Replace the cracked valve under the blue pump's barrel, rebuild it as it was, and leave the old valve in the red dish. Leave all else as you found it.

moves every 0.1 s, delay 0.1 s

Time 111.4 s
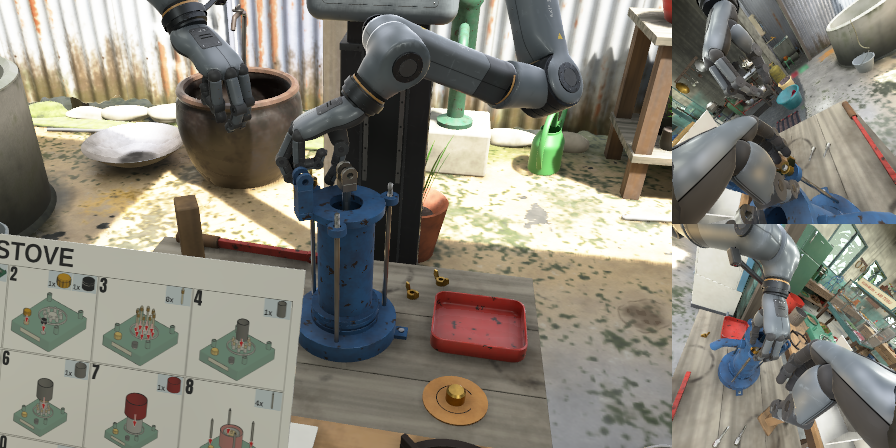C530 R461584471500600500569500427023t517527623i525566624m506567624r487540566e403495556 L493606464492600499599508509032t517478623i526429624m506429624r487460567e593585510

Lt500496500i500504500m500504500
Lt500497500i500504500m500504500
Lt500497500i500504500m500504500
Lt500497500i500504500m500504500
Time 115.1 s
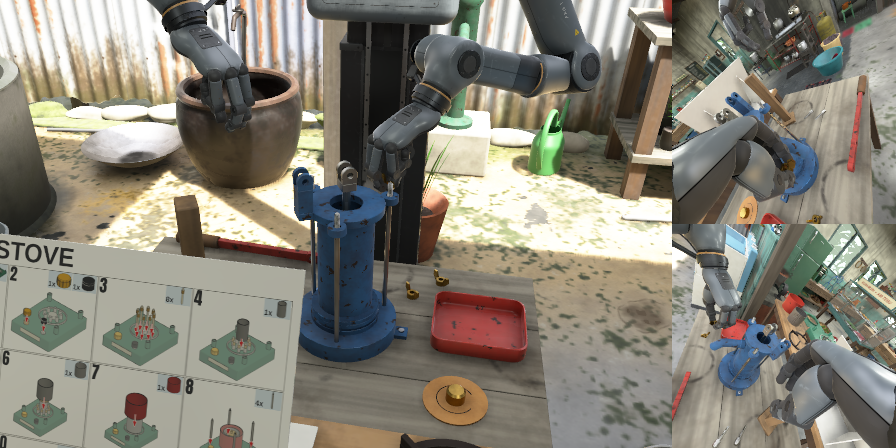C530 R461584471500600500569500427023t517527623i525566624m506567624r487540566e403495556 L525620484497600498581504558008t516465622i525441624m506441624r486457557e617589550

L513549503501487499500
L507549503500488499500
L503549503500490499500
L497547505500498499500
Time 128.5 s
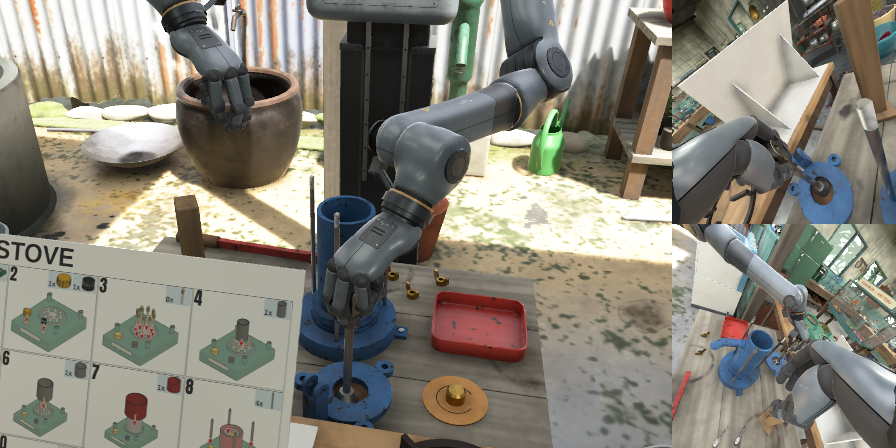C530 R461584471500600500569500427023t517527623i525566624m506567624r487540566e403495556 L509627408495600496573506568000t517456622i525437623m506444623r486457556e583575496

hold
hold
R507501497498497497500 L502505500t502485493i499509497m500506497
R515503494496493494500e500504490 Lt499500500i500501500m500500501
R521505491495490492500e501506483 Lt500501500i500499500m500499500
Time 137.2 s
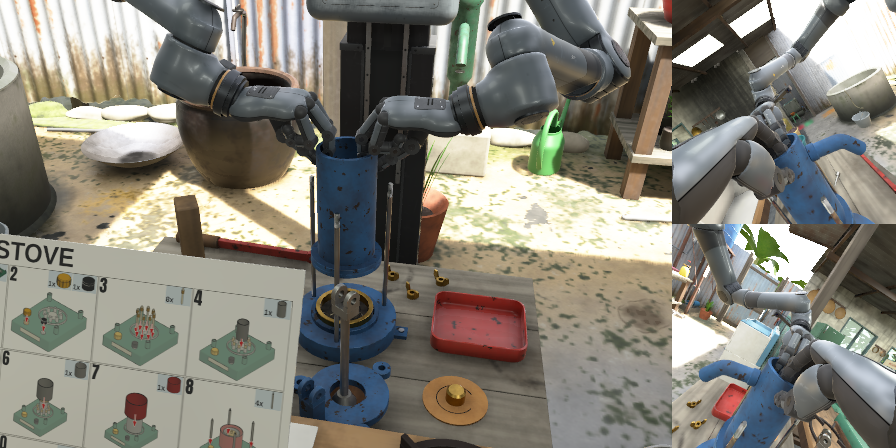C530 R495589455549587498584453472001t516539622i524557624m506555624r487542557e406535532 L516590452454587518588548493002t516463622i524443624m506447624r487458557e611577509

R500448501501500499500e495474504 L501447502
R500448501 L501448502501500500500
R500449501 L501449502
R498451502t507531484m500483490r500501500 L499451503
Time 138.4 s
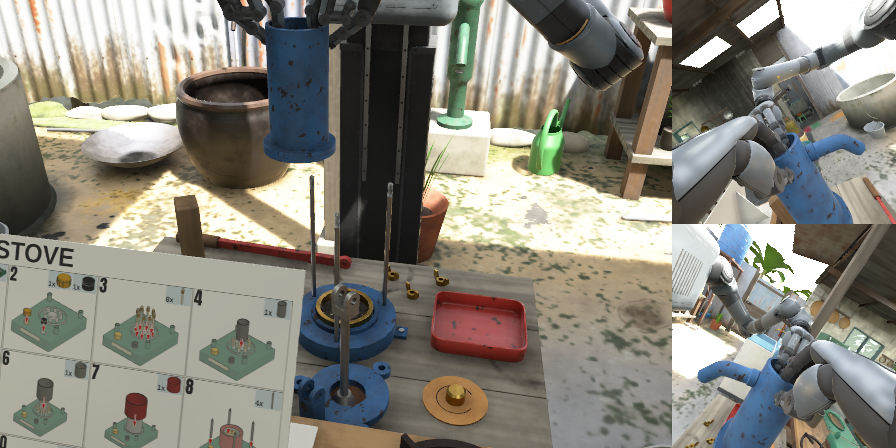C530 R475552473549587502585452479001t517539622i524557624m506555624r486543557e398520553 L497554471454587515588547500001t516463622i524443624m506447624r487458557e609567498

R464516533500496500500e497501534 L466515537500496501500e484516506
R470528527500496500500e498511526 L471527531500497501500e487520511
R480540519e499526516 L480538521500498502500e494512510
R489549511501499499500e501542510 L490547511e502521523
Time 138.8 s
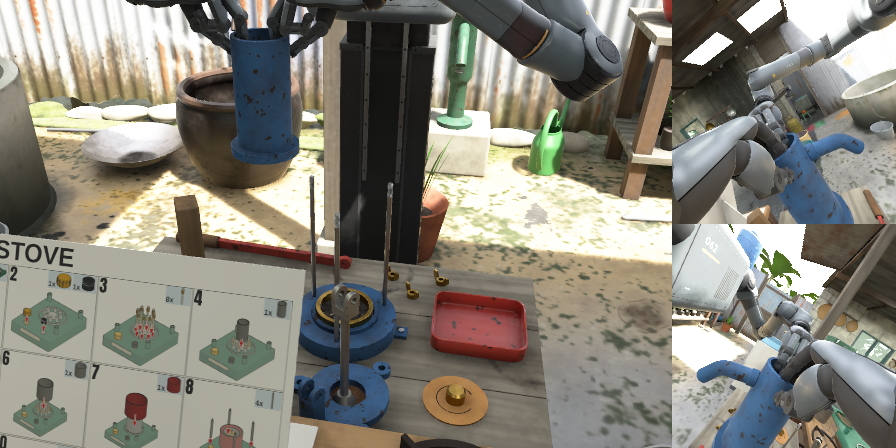C530 R461562486549587505586453483001t517538622i524557624m506555624r486543557e397521568 L483564486453587513588547504002t516463622i524443624m506447624r487458557e603573500

R497552504e504551505 L498551504t506469485i499516493r500499500e503521528
R500552501 L501551502500500501500e506515525
R501552502 L501552502e507511520
R501551502 L501550502e505509517
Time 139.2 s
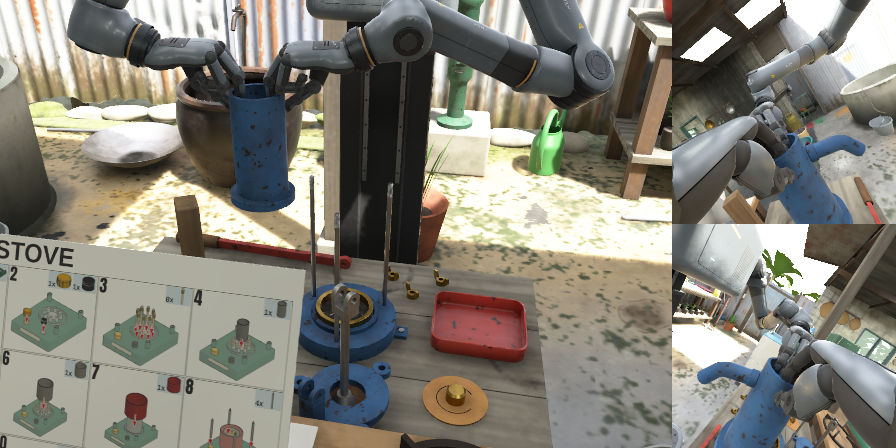C530 R460585487549587506586452483001t516538622i524557624m506555624r486543557e398540570 L481587487452587512588547505002t517463622i524443624m506447624r486457557e605580510

R501551501 L501551501e503508515
R500548501 L501547501e501507511
R501544501 L500544501e499506508
R501536501 L501536501e498504506
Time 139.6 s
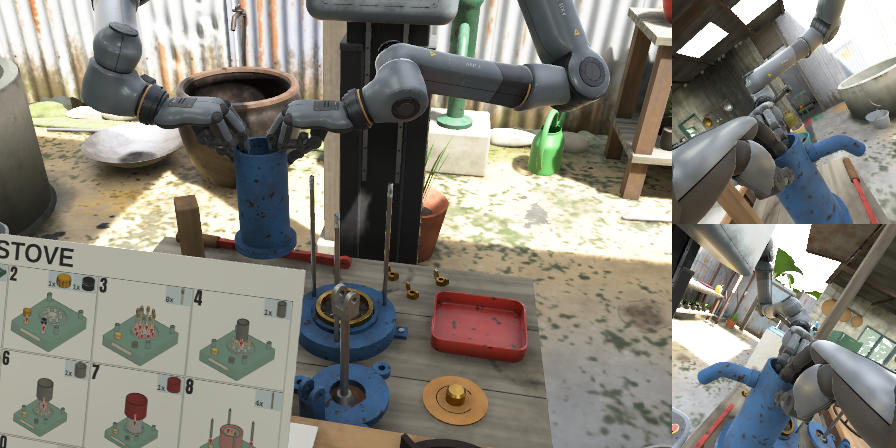C530 R460608487549587506586452483001t516538622i524557624m506555624r486543557e401552568 L481610487453587512588547505002t517463622i524443624m506447624r486457557e606584516

R501528501 L501528501e498502504
R501522502 L500521502e498502502
R501517502 L500517502e498502501
R501514501m500483489 L501514501e498501501
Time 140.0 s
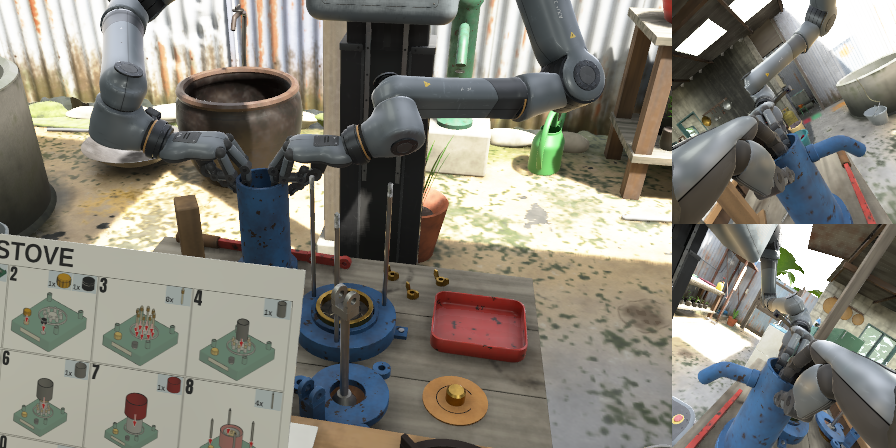C530 R460622487549587506586452483001t516538622i524557624m506555624r486543557e404559566 L481623487453587512588547505002t517463623i524444624m506447624r486457557e605586518

R501512501 L501512501e498501501
R501508501 L500508501e498501500
Le499500500
hold
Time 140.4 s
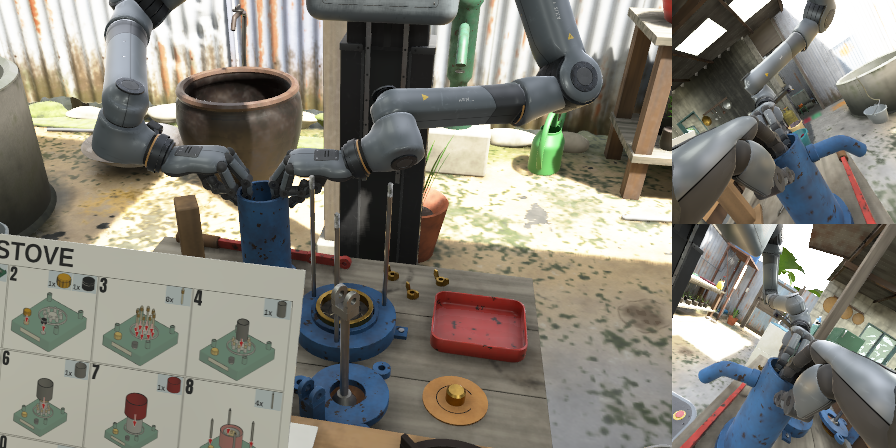C530 R460627487549587506586452483001t517539622i524557624m506555624r486543557e406562565 L481628487452587512588548506002t517463622i524444624m506447624r486457557e605586519

L500500502
Lt506469484m500514492
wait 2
R501501502500500500500t503517494i499492497m500491495 L499502502t503483494i499508497m500507496
Rt500501500i500499500m500499500 L499501502t500501500i500501500m500501500
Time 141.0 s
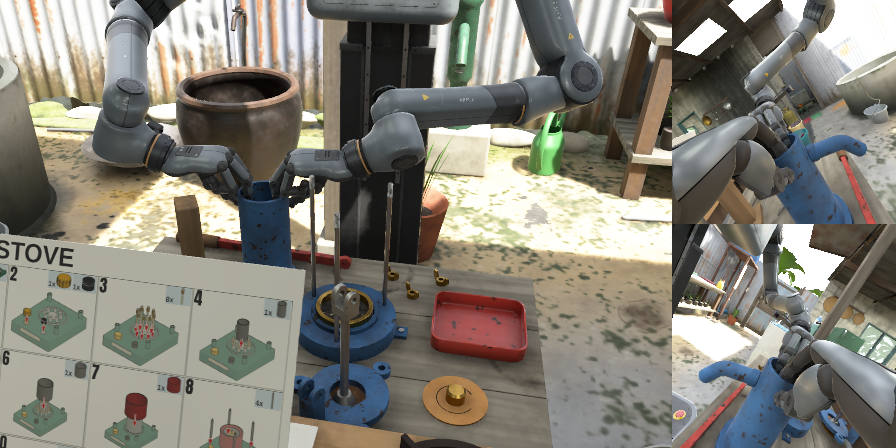C530 R460627487549587506587453483001t517538622i524557624m506555624r486543557e406562565 L481628487452587512588548505002t517463622i524443624m506447624r486457557e605586519

Rt500499500i500501500m500501500 Li500499500m500499500
Rt500499500i500501500m500501500 Lt500501500i500498500m500498500
Rt500499499i500502499m500502499 Lt501500500i500498500m500497500
R500500501t500498499i500502499m500503499 Lt501500500i500497500m500497500
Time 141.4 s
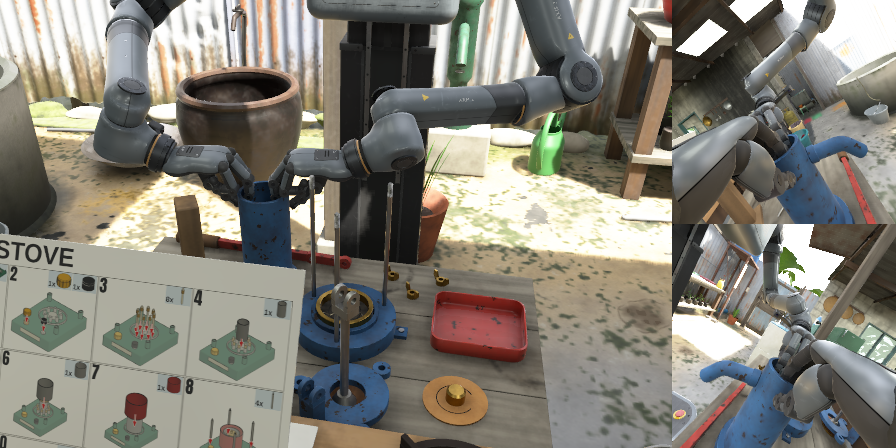C530 R460627487549587506587453483006t516536623i525560625m506557624r486543557e406562565 L481628487452587512588548505008t516467623i525441624m506445624r486457557e604586519

Rt501492500i501508500m500509500r500499504 L501501502t501506500i501490500m500489500r500501504
R499497501t501491501i501508500r500499505 L501499502t501509499i501489500m500488500r500501505
R498490501t500494501i501507500r500499505 L502491501t501508500i501493501r500501505
R497482501t500498501i500501500r500499505 L503482500t500503501i500499501r500501505
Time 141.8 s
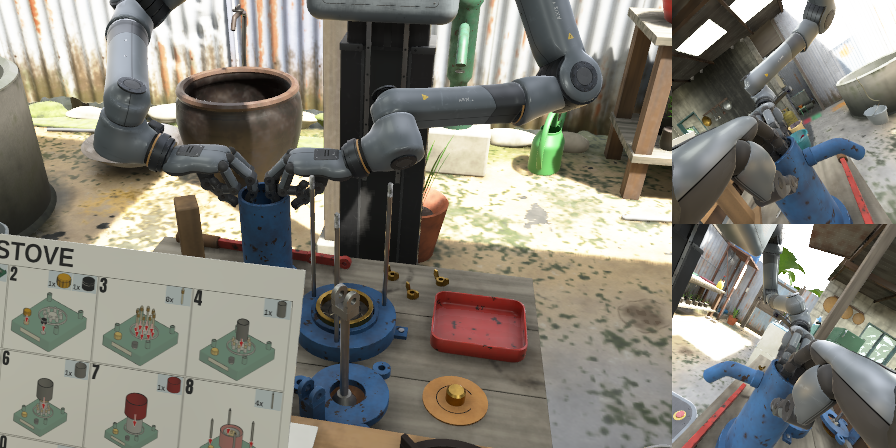C530 R460626488549587506586453483022t517528623i525568624m506565624r487542561e406562565 L481628488452587512588548505025t517474623i526431624m506434624r487458561e604586519

R497476501i500498500r500499504 L504477500r500501504
R497475501i500497500r500499503 L504476500500499499500i500501500r500501504
R494479501499504504500r500499502 L504480496501494498500t500499500
R492484502498508509500 L505485493502488497500
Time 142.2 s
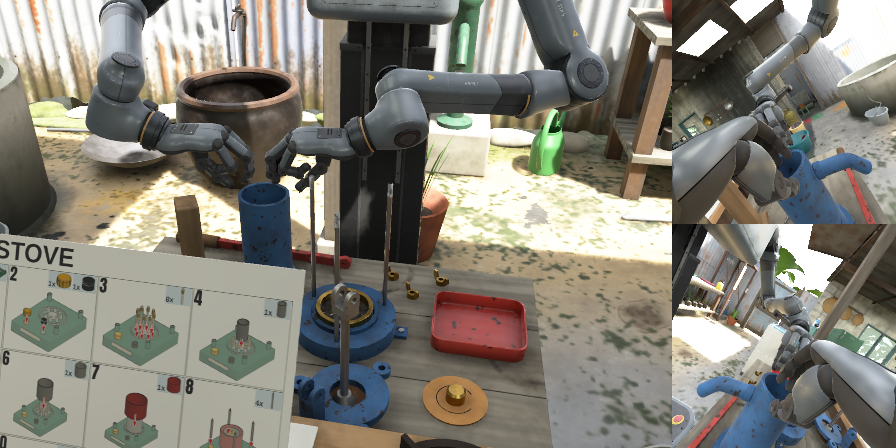C530 R458616488548587505587453483023t517527624i525567624m506566624r487541566e404557567 L483618487453587511588547507028t517476624i525432625m506432624r487460566e607585518

R490485503497510512500 L507487491503485495500
R490484503497511512500 L508485490503483495500
R491486503498510511500 L508485489503482495500
R492488502498508509500 L508485488503481495500
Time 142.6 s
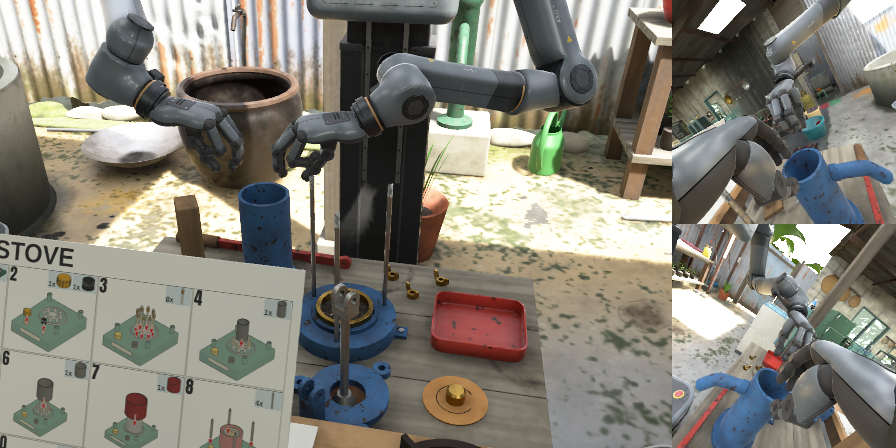C530 R454610489532595496590468471023t517527624i525567624m506566624r487540566e399545575 L486612483457590505587540529028t517475624i525432625m506432624r487460567e606589526

R494491501498506507500 L507485488503481495500
R496494501498504505500 L507485488503482494500
L507485489503482494500
R499499500 L508486488503482495500
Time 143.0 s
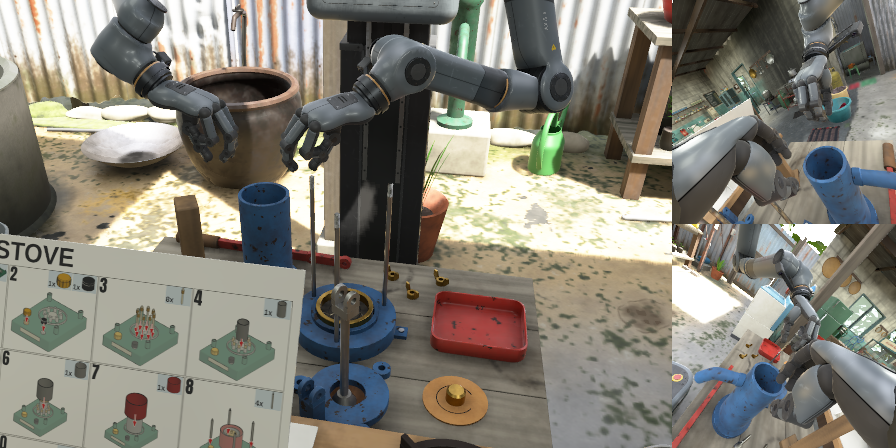C530 R451607489522597491590476464023t517527624i525567624m506566624r487540566e397534578 L489605478464593499579531554028t517475624i525432625m506432624r487460567e599594535

L508487488503482495500
L507487488503482494500
L507488488503482494500
L508490487503482494500e484501491
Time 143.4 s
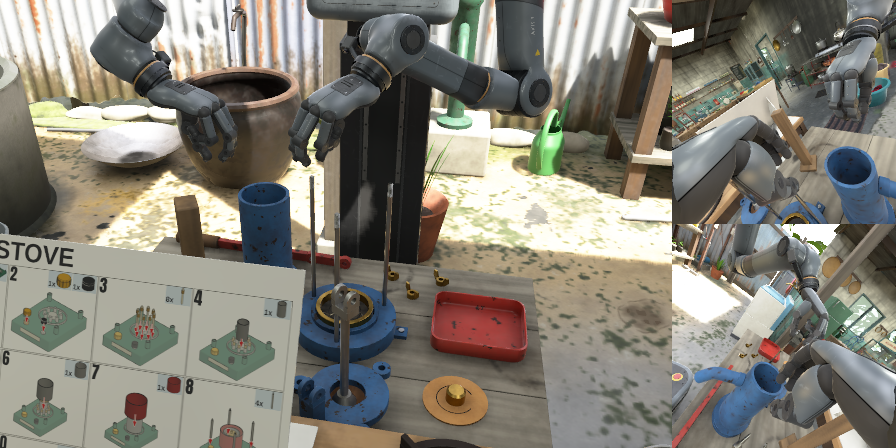C530 R451606489523597491590476464023t517527624i525567624m506566624r487540566e397533579 L493600472473596495563522574028t517475624i525432625m506432624r487460567e590597537

L508492486503483495500e491498483
L508494486503483495500e494495477
L510496485503482494500e495494476
L510496484503482494500e495492475
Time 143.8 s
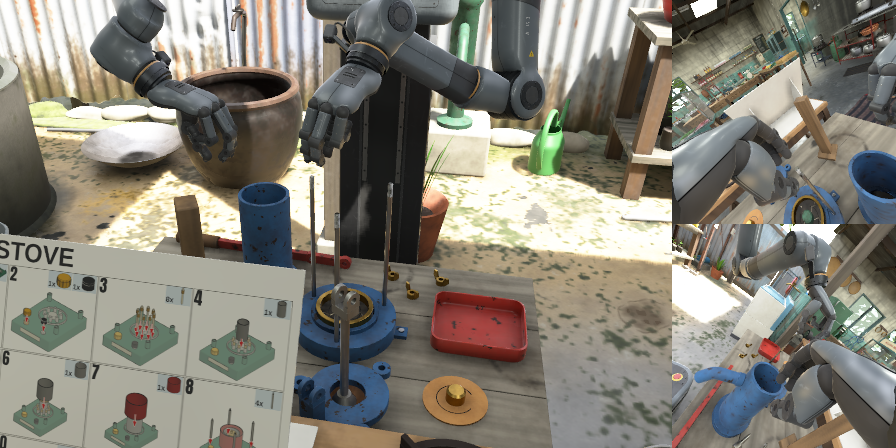C530 R451606489523597491590476464023t517527624i525567624m506566624r487540566e397533579 L497597466482598494543514589028t517475624i525432625m506432624r487460567e585596531

L509497484503483495500e494491475
L510499484503483495500e495490475
L510500483504482495500e494489476
L510502483503483495500e489492482
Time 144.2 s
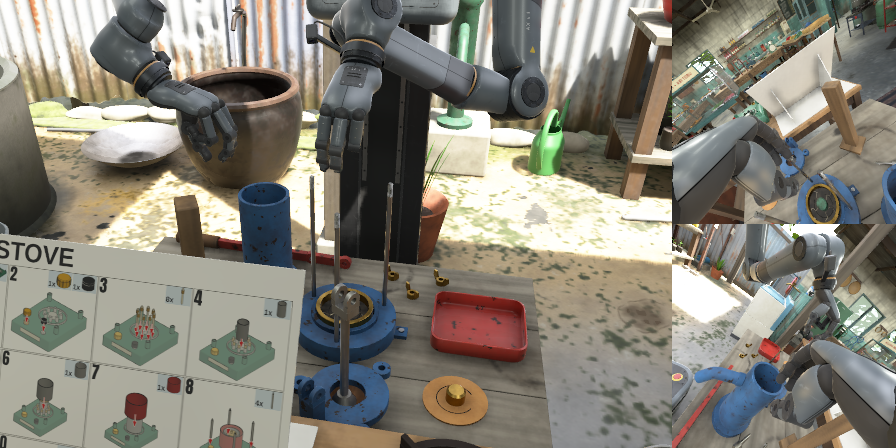C530 R451606489523597491590476464023t517527624i525567624m506566624r487540566e397533579 L502596459492600495518506598028t517475624i525432625m506432624r487460567e583592520

L509515485503485495500e493495490
L507530488502487496500e499498496
L504542492501492497500e505502504
L502550497e508505511
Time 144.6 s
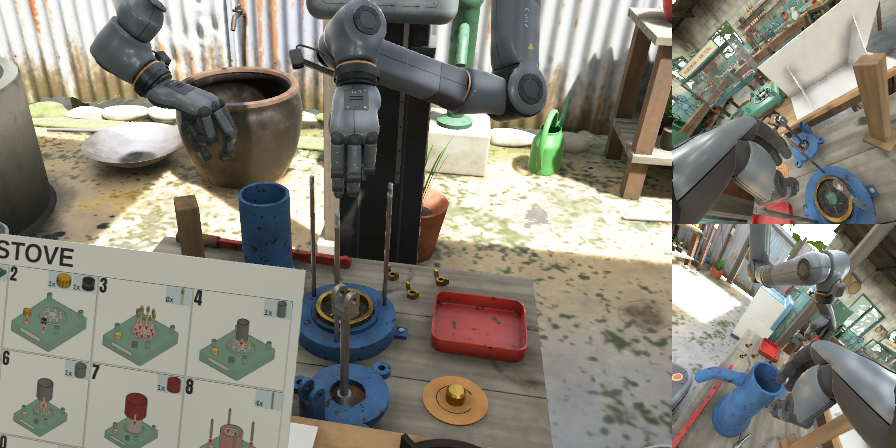C530 R451607489523597491590476464023t517527624i525567624m506566624r487540566e397533579 L505605453499600498496502600028t517475624i525432625m506432624r487460567e580590515

L501554500e510506513
L500555500e508505512
L500553499e505504510
L499551500e502503508
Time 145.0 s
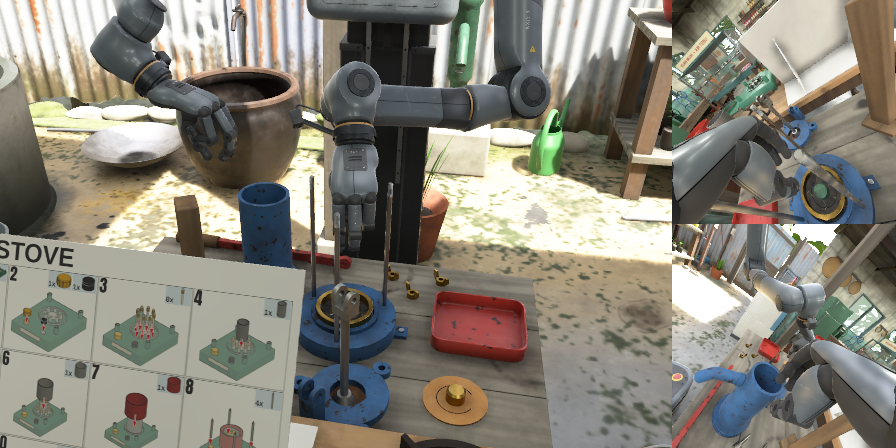C530 R451606489523597491590476464023t517527624i525567624m506566624r487540566e397533579 L506629452500600498496502600028t517475624i525432625m506432624r487460567e583592520

L500543500
L500536500
L500527500
L500518500
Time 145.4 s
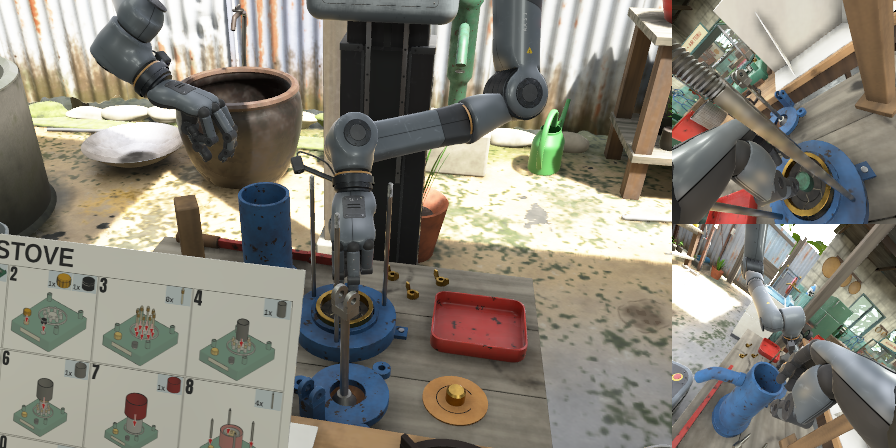C530 R451607489523597491590476464023t517527624i525567624m506566624r487540566e397533579 L506647452500600498496502600028t517475624i525432625m506432624r487460567e583593522

L500510500
hold
hold
hold
L500510502t500504500i500496500m500496501
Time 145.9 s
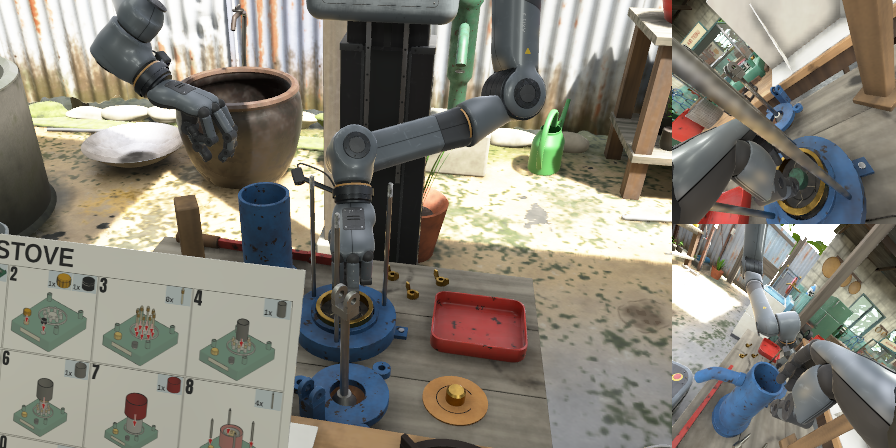C530 R451606489523597491590476464023t517527624i525567624m506566624r487540566e397533579 L506650452500600498496502600028t517475624i525432625m506432624r487460567e582593523

L500521504
L500522503m500497500
L500516501
L500508500
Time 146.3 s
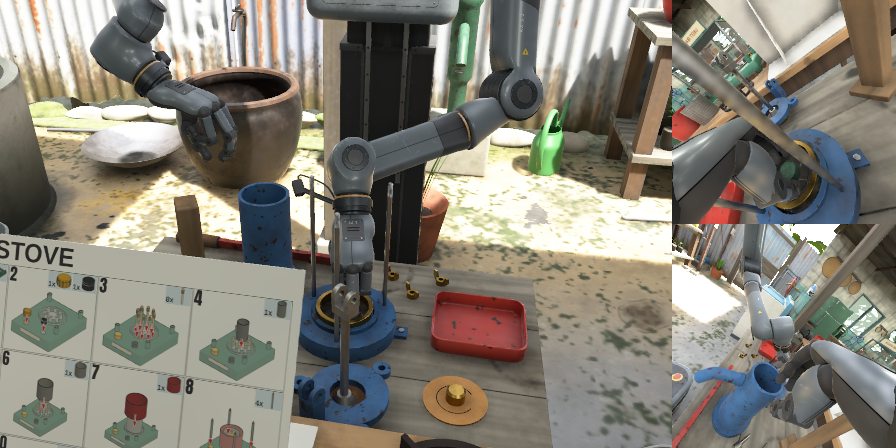C530 R451606489523597491590476464023t517527624i525567624m506566624r487540566e397533579 L506657453500600498496502600035t517479624i526428625m506428625r487460567e581594524

hold
Lm500498501
hold
L501503500t500496500i500503500m500501501
Lt500494500i499506500m500504501
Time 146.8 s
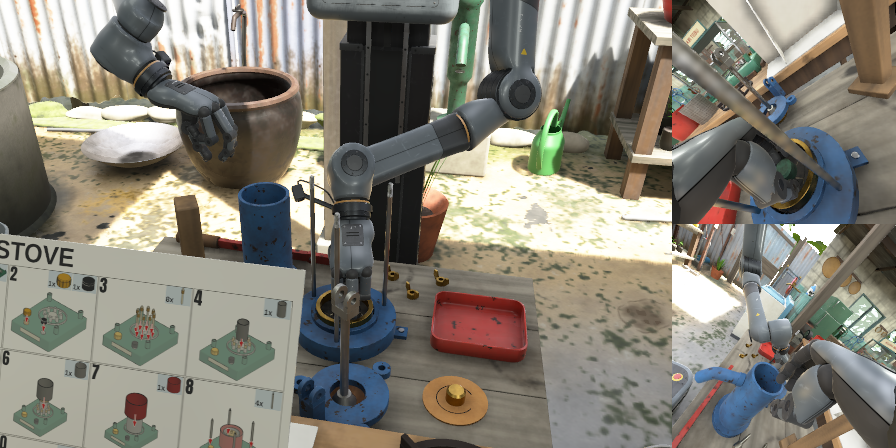C530 R451606489523597491590476464023t517527624i525567624m506566624r487540566e397533579 L505658453500600497496503600034t517478624i526428625m506429624r487460567e581594524

Lm500504500
Lt500494500i499506500m500506500
Lt500494500i499506500m500501500
Lt500494500i500501500
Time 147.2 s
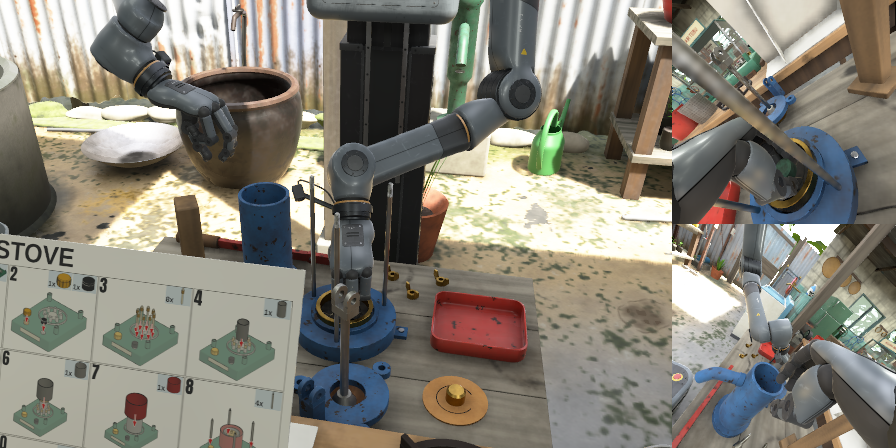C530 R451606489523597491590476464023t517527624i525567624m506566624r487540566e397533579 L505658453500600498496502600024t517474624i525434625m506432625r487460567e581594524

Lt500493499m500500499
Li500505499m500504499
L501503500t501487496i499511497m500508497r500500498
Lt502480493i499515496m500512496r500500497
L501502500t503477492i499515495m500512495r500500497
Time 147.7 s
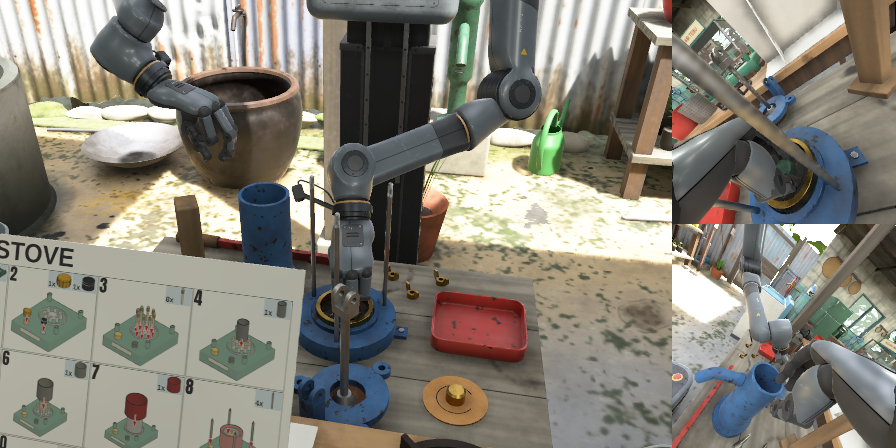C530 R451606489523597491590476464023t517527624i525567624m506566624r487540566e397533579 L505659453500600498496502600020t517471624i525436625m506433625r487460566e581594524

L501497500m500511496r500500497
L501491501i499513496r500500497e505499497
L500483500r500500497
L500476500
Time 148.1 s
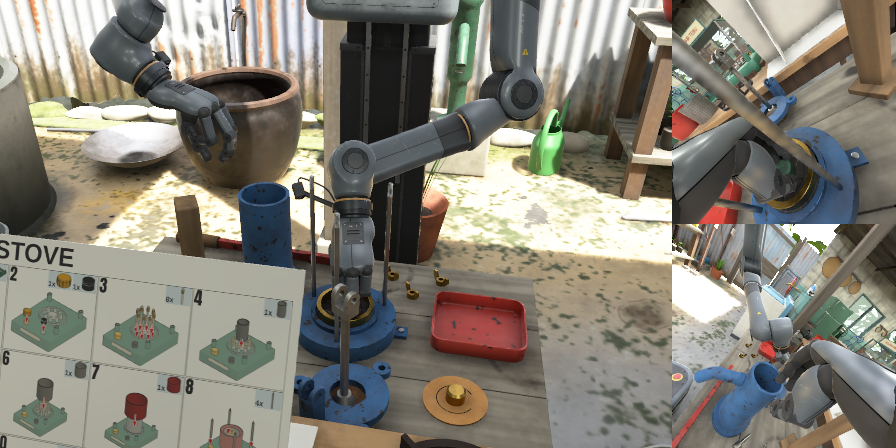C530 R451607489523597491590476464023t517527624i525567624m506566624r487540566e397533579 L506657454500600498496502600019t517471624i525437625m506434625r487460562e582594524

L500465500r500500497
L500456501
L500449500
L501447500r500499498e502496492
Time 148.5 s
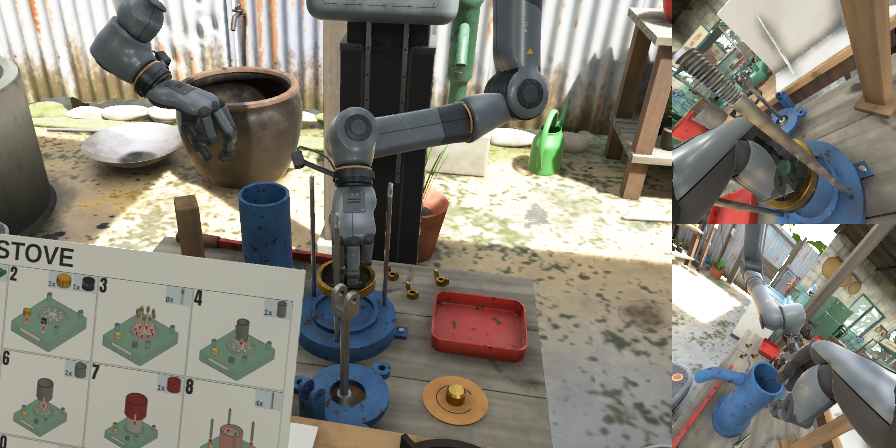C530 R451606489523597491590476464023t517527624i525567624m506566624r487540566e397533579 L506641453500600498496502600019t517471624i525437625m506434625r487460559e584593523

L501446500e500495489
L500446501e496496489
L500445501r500498499e492495488
L500445501e490494487
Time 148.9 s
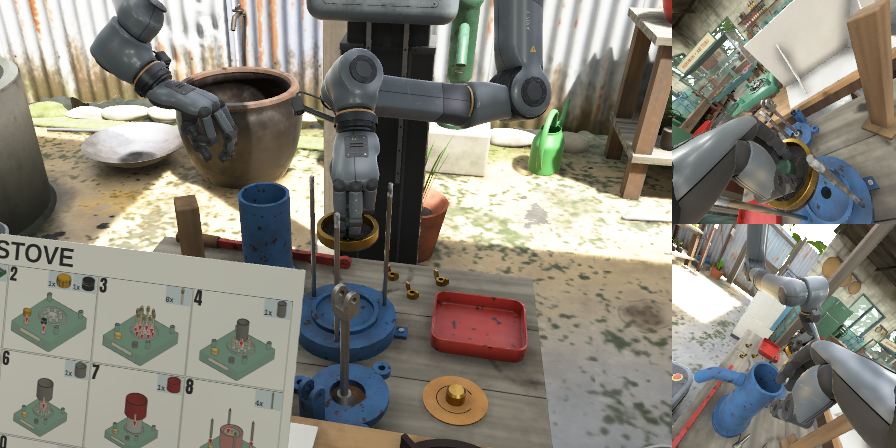C530 R451607489523597491590476464023t517527624i525567624m506566624r487540566e397533579 L506618453500600498496502600019t517471624i525437625m506434625r487458557e584592520

L500445500e488493485
L502450498501502500500e492489480
L508463488500508500500e506488480
L515477477499513500500e518489484
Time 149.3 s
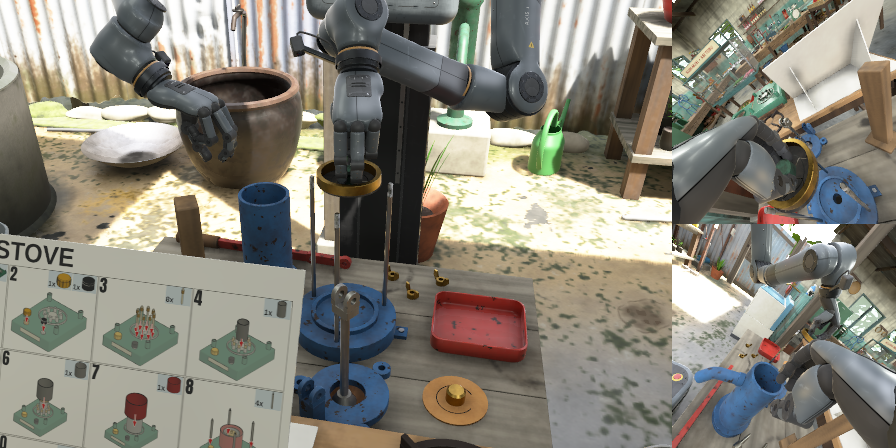C530 R451606489523597491590475464023t517527624i525567624m506566624r487540566e397533579 L506596452499600498499502600019t517471624i525437625m506434625r486457556e580588513

L520491472500517500500
L522499472500518500500
L523507478499518500500
L523513484499519500500
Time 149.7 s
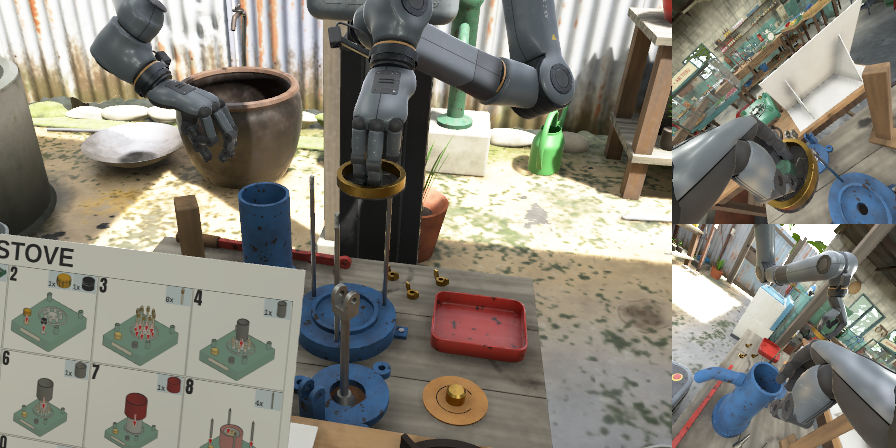C530 R451607489523597491590476464023t517527624i525567624m506566624r487540566e397533579 L515593441499600498524502597019t517471624i525437625m506434625r486457556e589584508

L524519492499519500500
L527524498499518501500
L528530504499518501500
L528534508499518500500
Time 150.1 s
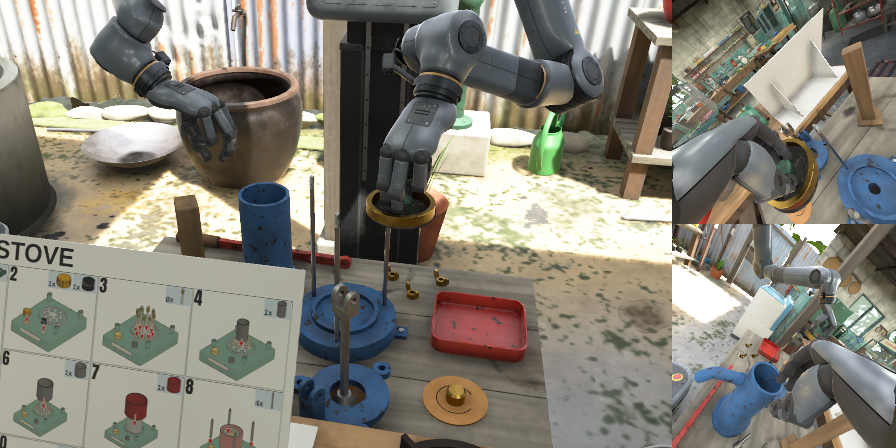C530 R451607489523597491590476464023t517527624i525567624m506566624r487540566e397533579 L526603438498600498550503587019t517471624i525437625m506434625r486457556e603584513

L528536510500519500500
L528536510500519500500
L529536510500519500500
L529536510500518500500
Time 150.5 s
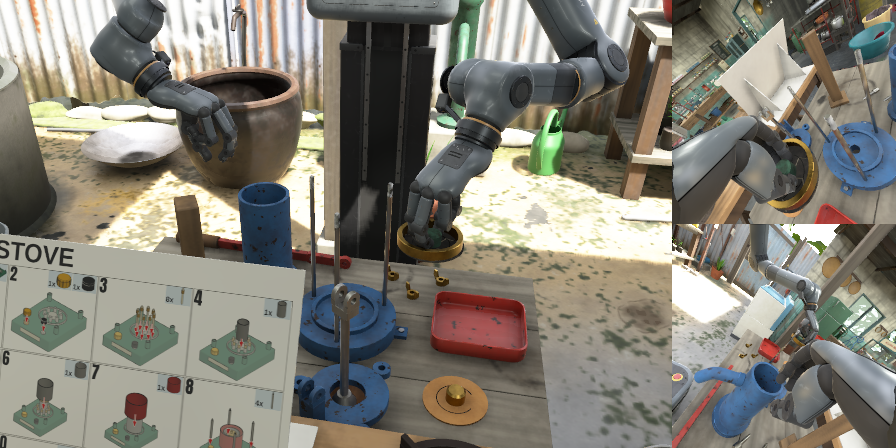C530 R451607489523597491590476464023t517527624i525567624m506566624r487540566e397533579 L538619442497600498572504569019t517471624i525437625m506434625r486457556e617581522

L528535510499518500500
L527535510499519500500
L527535510500519500500
L525533509500517500500
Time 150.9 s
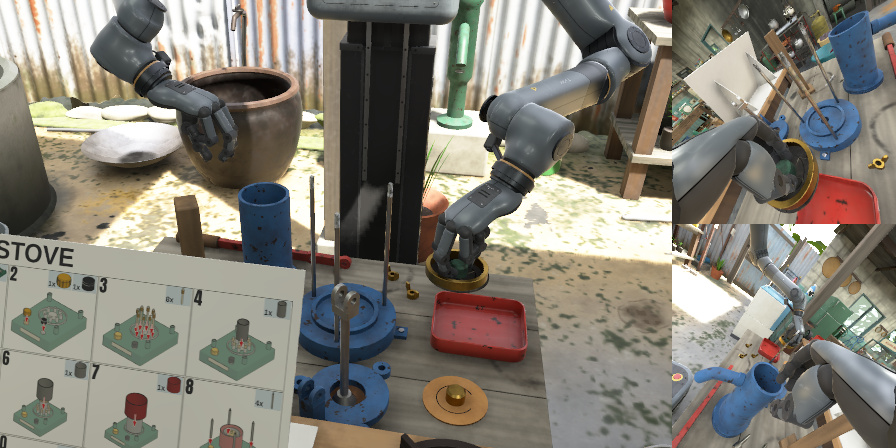C530 R451606489523597491590476464023t517527624i525567624m506566624r487540566e397533579 L550635446496600498588505547019t517471624i525437625m506434625r486457556e627575526

L519531507500512500500
L511529504500508500500
L505524503
L501516501500501500500
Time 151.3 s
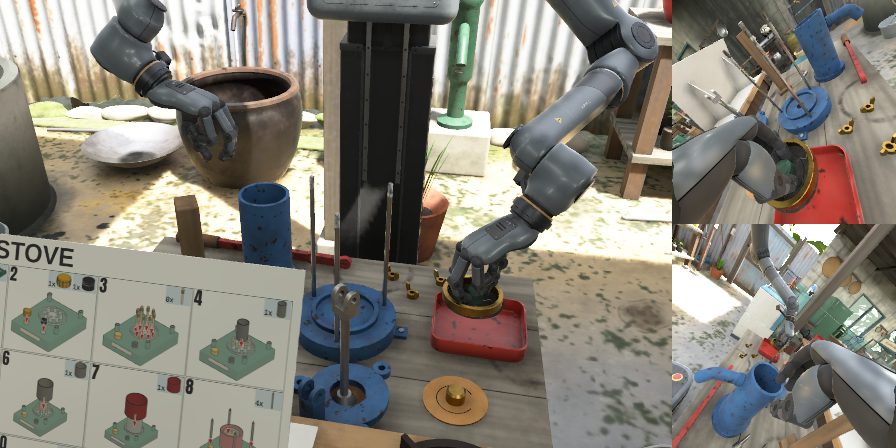C530 R451606489523597491590476464023t517527624i525567624m506566624r487540566e397533579 L558649449495600499595505532019t517471624i525437625m506434625r486457556e628573525

L500508500
L500501500
hold
hold
hold
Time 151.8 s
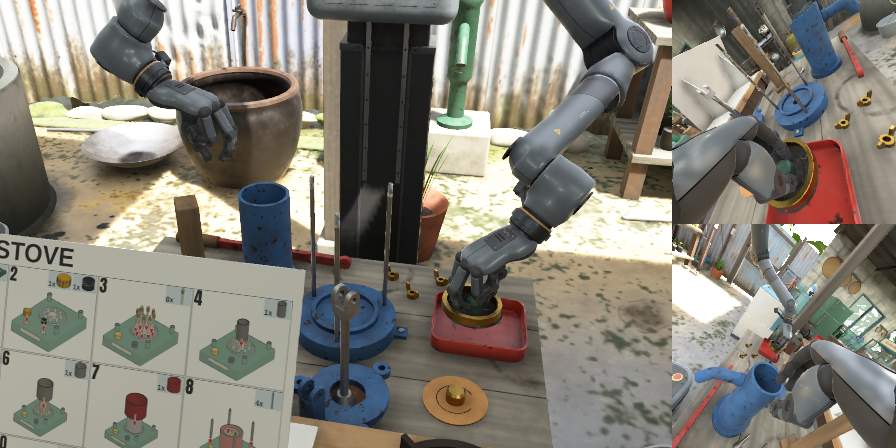C530 R451607489523597491590476464023t517527624i525567624m506566624r487540566e397533579 L558652449495600499595505532019t517471624i525437625m506434625r486457556e627575525

L500508503501500499500
L501517505502500498500
L501521504
L500519501
